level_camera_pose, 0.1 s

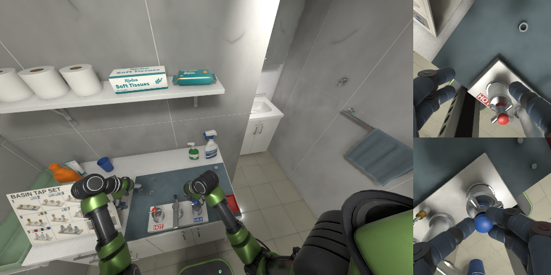R -55 721 286, 5 100 -3, 93 -5 -36, 11, tips 0 -15 145, 12 12 146, -12 13 146. L -362 679 280, -1 100 -1, 69 1 72, 60, tips 0 39 146, 12 -38 147, -12 -37 147. Base. Camera 1792, 0 69 73, 100 0 0
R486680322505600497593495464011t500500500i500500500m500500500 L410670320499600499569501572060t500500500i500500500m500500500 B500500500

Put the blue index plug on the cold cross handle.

R486682321505600497593495464000t500507497i500494498m500493497 L410670320500600499569501572060
